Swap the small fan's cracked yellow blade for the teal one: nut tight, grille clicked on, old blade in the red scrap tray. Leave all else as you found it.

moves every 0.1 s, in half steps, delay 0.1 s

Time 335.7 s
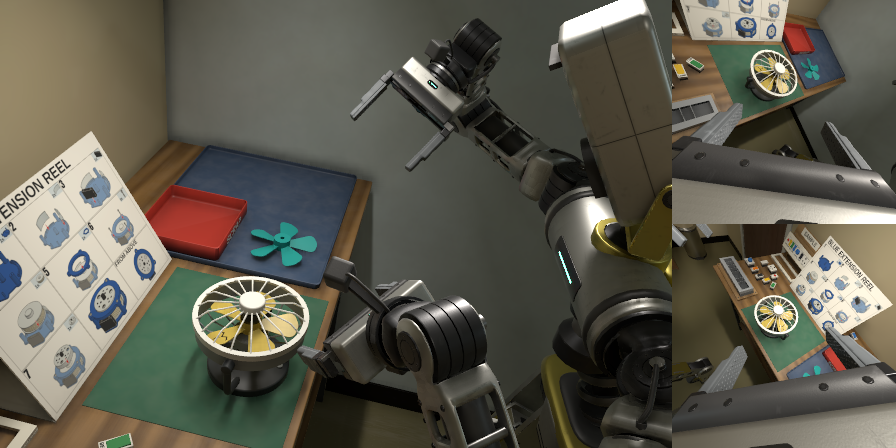C534 R531606467438567459424461552110e583617539 L517624383472563572573465559110e565641305

hold
B505500495
B519500482
B534499467
R492504503 L492504503 B542498458
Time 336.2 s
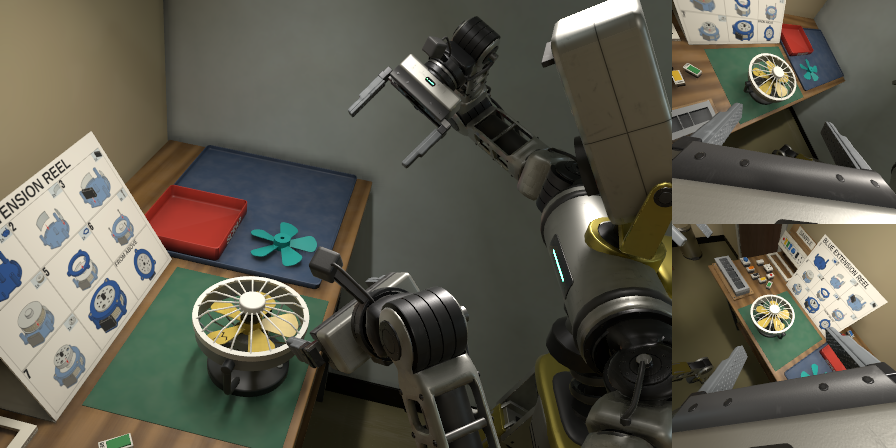C534 R528605470436567462426461555110e582617541 L512624387474563573575465557110e559641307

B540498460
B530499471
B513500487
hold
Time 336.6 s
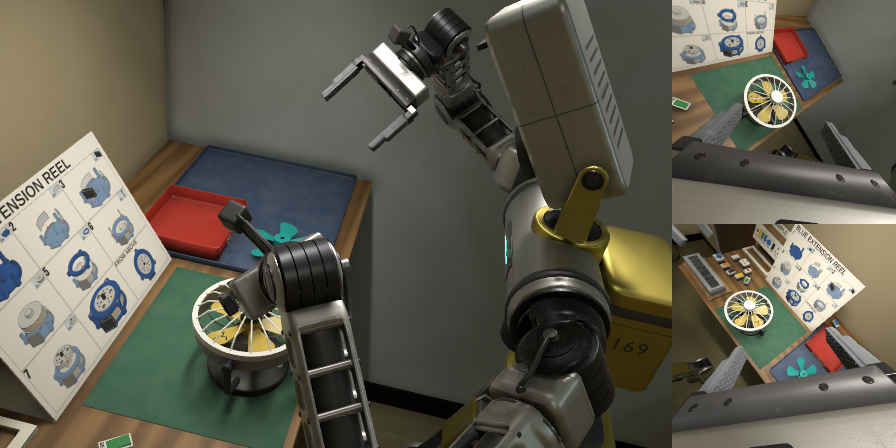C534 R518606483433567468432461562110e580617547 L493624402482564575580465549110e530641318

hold
hold
hold
hold
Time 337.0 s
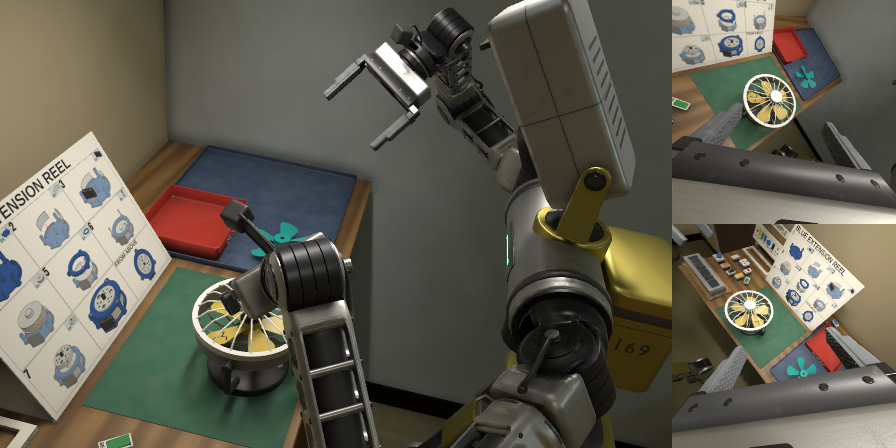C534 R519605483432567469432461563110e581617547 L494624402482563575580465548110e530641318

hold
hold
hold
R489518482496504499460 L497520500499502504460
R475536462491510498460 L493540499499504507460
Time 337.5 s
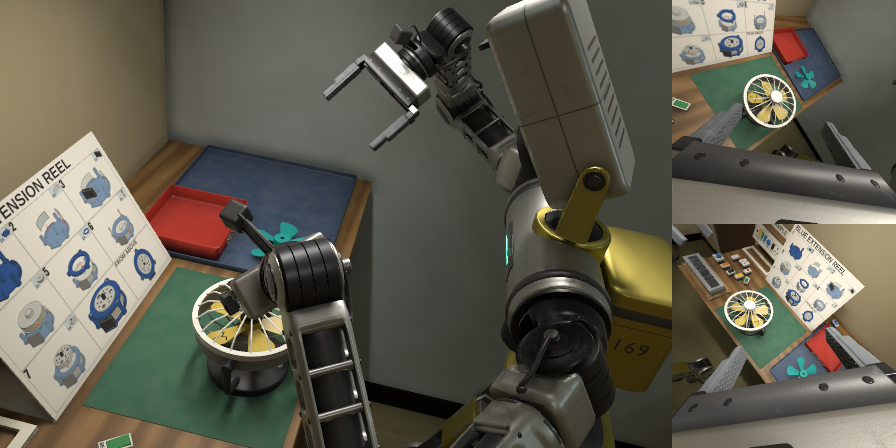C534 R518606483433567469432461563110e580617547 L493624402482563575580465549110e530641318

R464554444487516496462 L487562499501506511460
R458564433483518495500 L484576499499508516470
R456568429483518495500 L484584499498508517500
R455568430484518494500 L484586499499508516500
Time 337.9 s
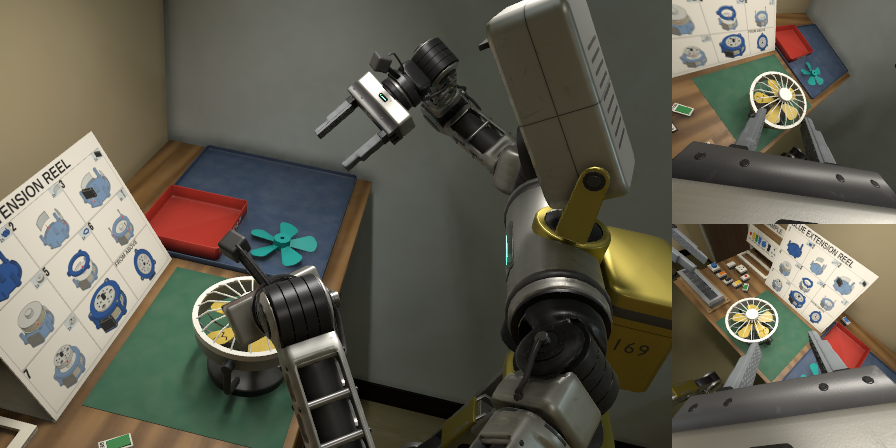C534 R511617472431566469439469573066e572621544 L491637402480562576585473545044e536647315

R455568428483518495500 L486586498499508516500
R455570428483518495500 L484586499497508516500
R456570429483518495500 L484586499497508516500
R455568430483520495500 L484586499499508516500
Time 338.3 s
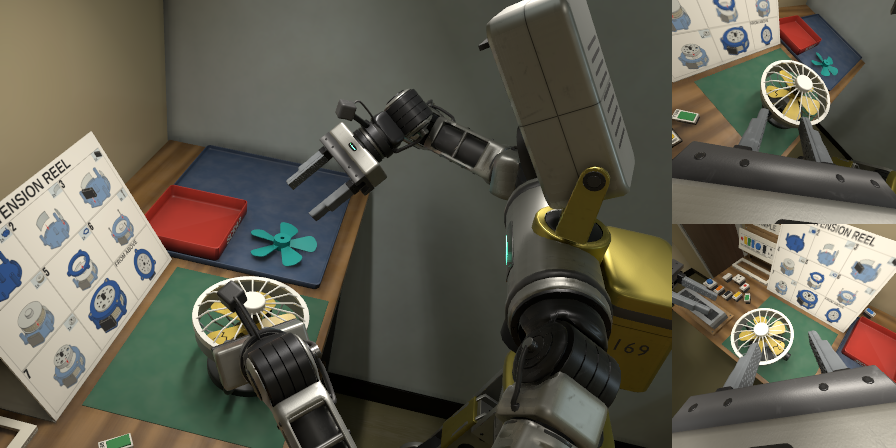C534 R501632456430565471449482584066e557628534 L488656402477561576590484540044e544654312

R455568430483520495500 L484582499499506516500
R458566433486518495500 L487578499499506516500
R466554448487516496500 L490562499499506513500
R474538463489512498500 L493542499499504510500
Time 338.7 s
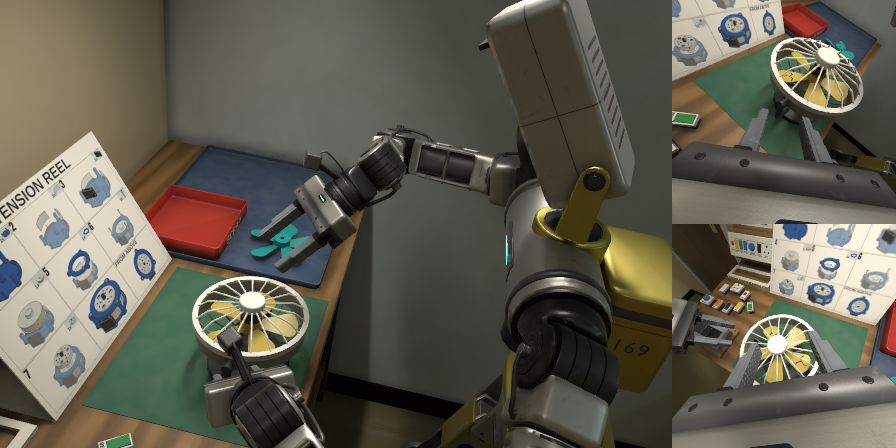C534 R491647440428564473461495592066e547637520 L484675402474558577594495534044e551661313

R486520482493506499500 L497520500497502506500
R497506495
hold
hold
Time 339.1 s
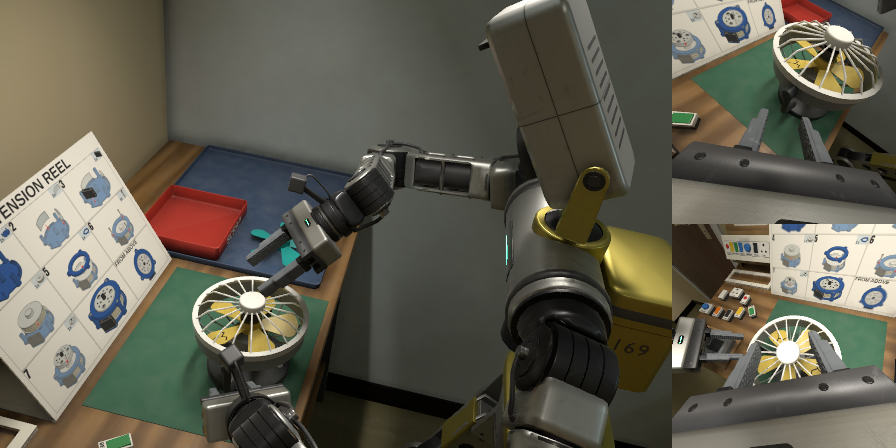C534 R487653435427563474466500594066e544641515 L483680402473558577595500532044e552663313

R494516500 L492512517500502500488
R490534499 L488526535500504500500
R489542498 L484532545
R493542496 L484532545500502500500
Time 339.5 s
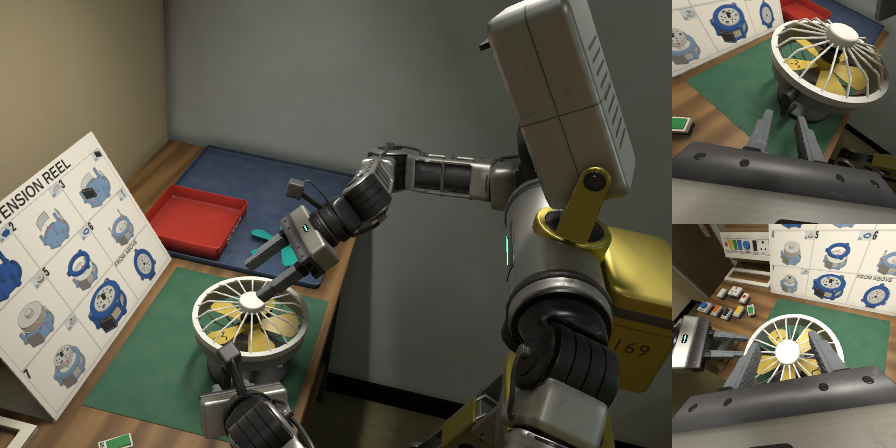C534 R486656435427563474466500594066e545643515 L482683405475558578595500531032e550666317

R497532497 L489526536
R500522500 L493518523
R501512501 L496510513
R500508500 L498506509
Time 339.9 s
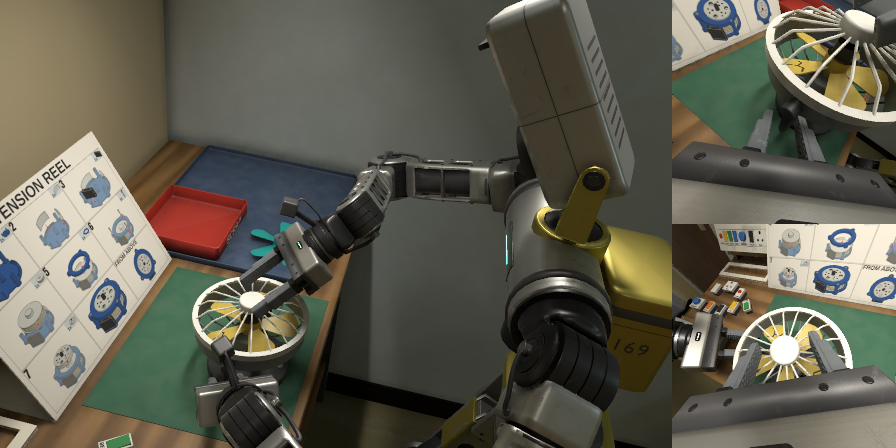C534 R485664434427563474466500594066e546647515 L480689413475558578595500530032e546670323

hold
hold
R500500500500500500460 L500500500500500500468
R500500500500500500460
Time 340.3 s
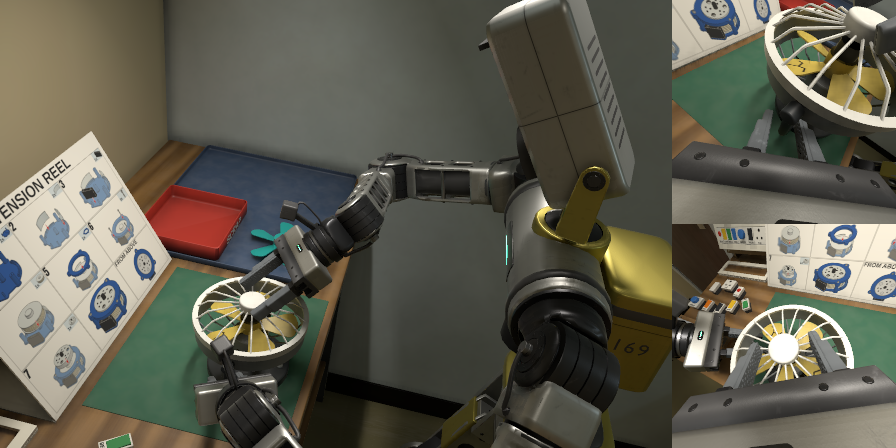C534 R485665434427563474466500594066e547648515 L479690414475558578595500530032e546671324

R500500500500500500460
R500500503501502499490
R500500503501502499490e497492503
R500500503500502500490
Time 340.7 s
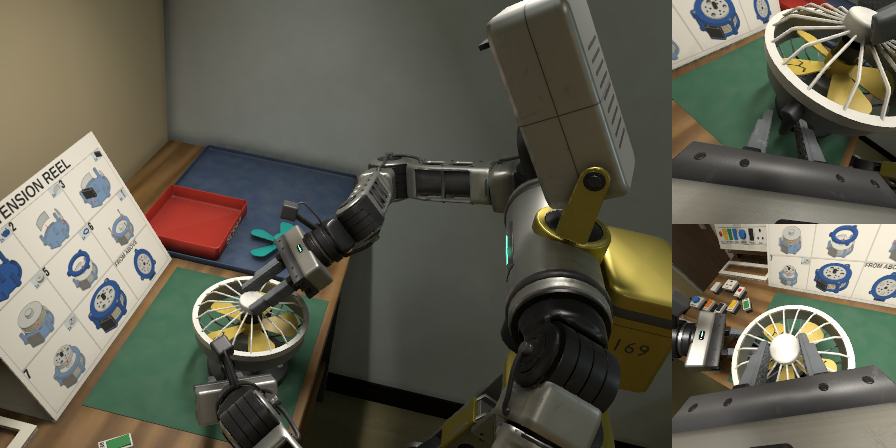C534 R485665434427563474466500594039e546648515 L479690414475558578595500530032e546671324

hold
hold
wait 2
R500492503500500500500 L500504497
R500484503 L501510496
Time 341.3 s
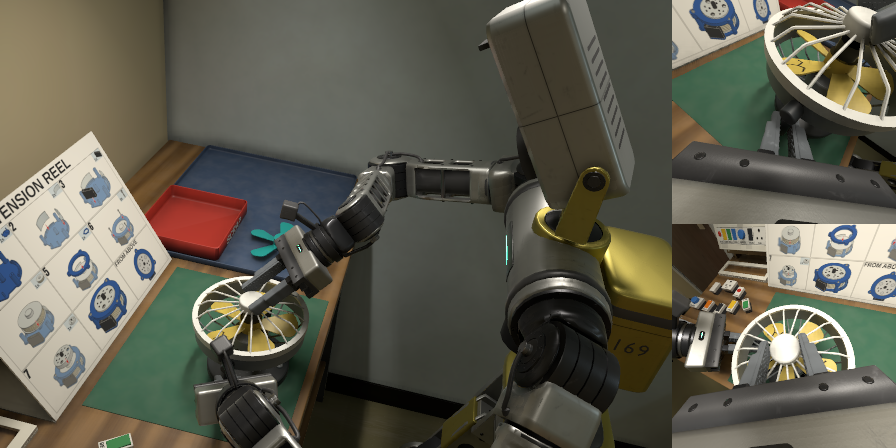C534 R485665434427563474466500594039e546647515 L479690415476558578595500530012e546671324

R500476503 L501516493
R500468503 L501522493
hold
hold
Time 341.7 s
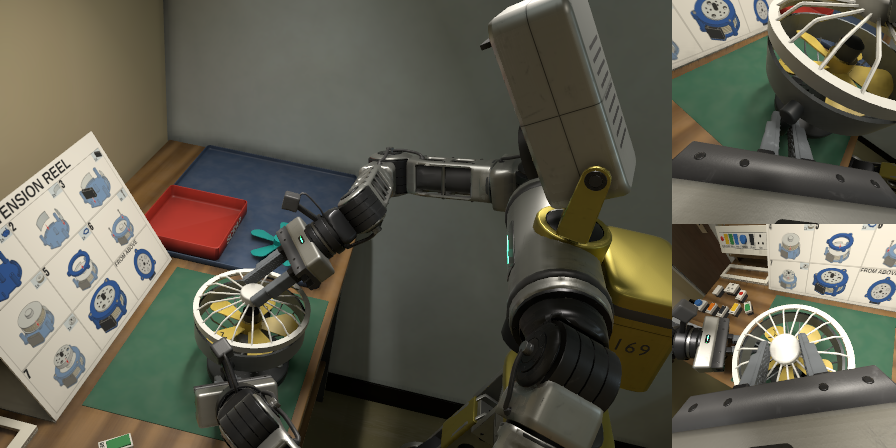C534 R486660435427563474466500594039e546645515 L479690414475556579595499530012e546671324

hold
R499500499
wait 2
R497500497
hold
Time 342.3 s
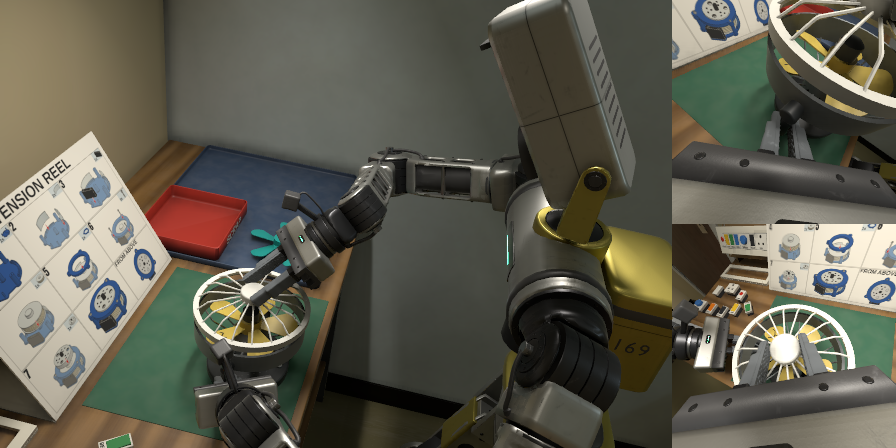C534 R486660434427563474466500594039e545645515 L479690414475556579595499530012e547671324

R496500499
hold
hold
hold
R499476499 L500512497
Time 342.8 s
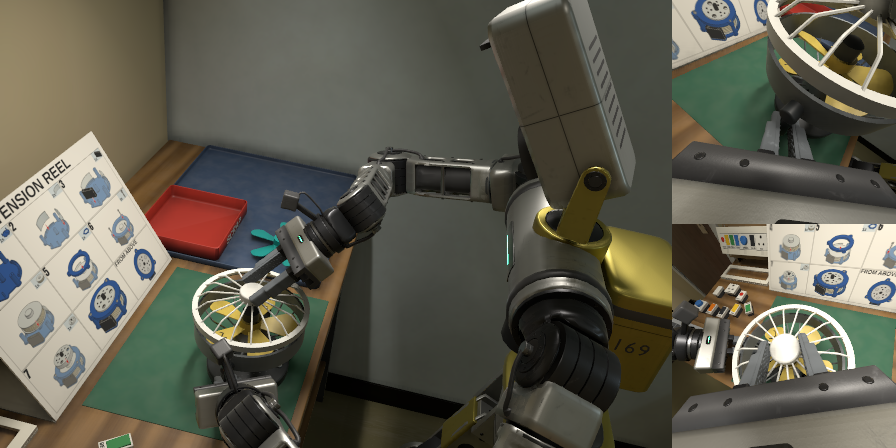C534 R485660434427563474466500594039e545645515 L479690414475556579595499530012e547671324

R499452504 L499504499
R502448534500504500500
R505460566500508500500 L500504497
R508480587500510500500
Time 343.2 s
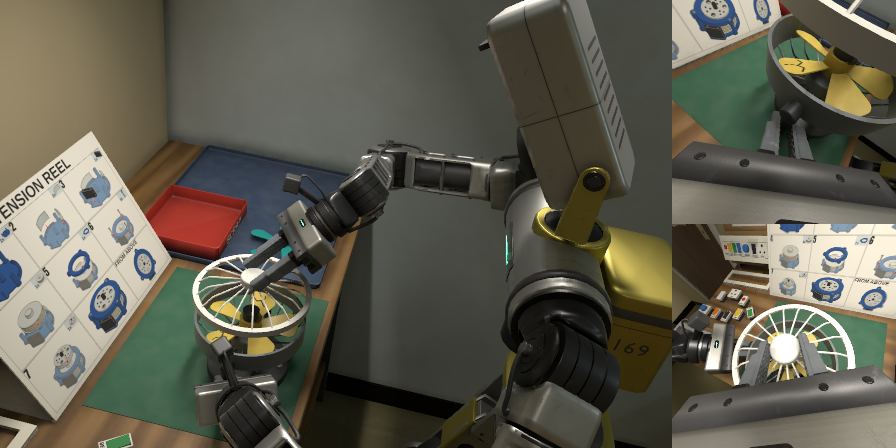C534 R486652437427563475467500595039e545641516 L479690414476557578595500530012e546671324

R508502599501512499500
R509512604500512500500e566498570
R509514604500514500500
R509516604500514500500
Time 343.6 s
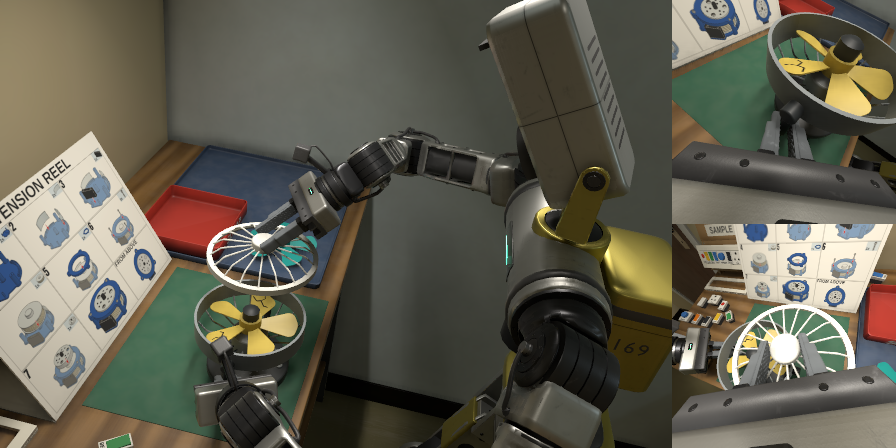C534 R488651459425563481475500597039e557640531 L479690415476557578595500530012e546671324

R507514603500512500500
R507514603501512499500
R509514601501514499500
R509514604500514500500
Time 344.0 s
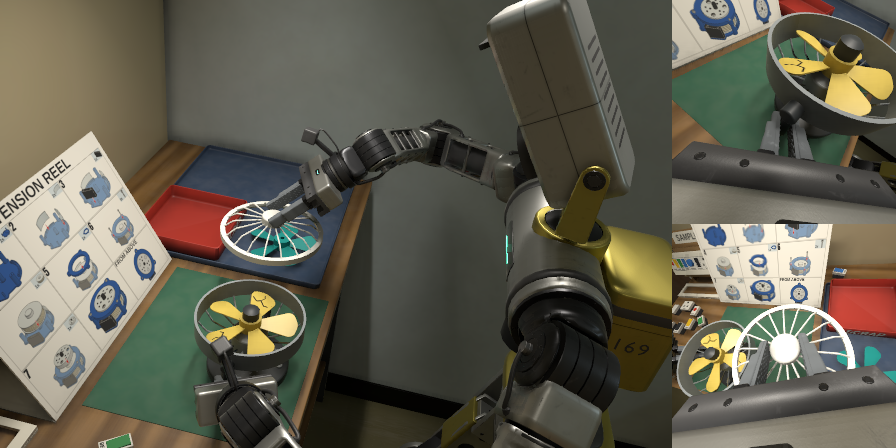C534 R490654482424564488485500599039e574639543 L479690414476557578595500530012e546671324

R509516604500514500500
R509516604501514501500e572474524
R510514603500512500500
R510512603500512500500
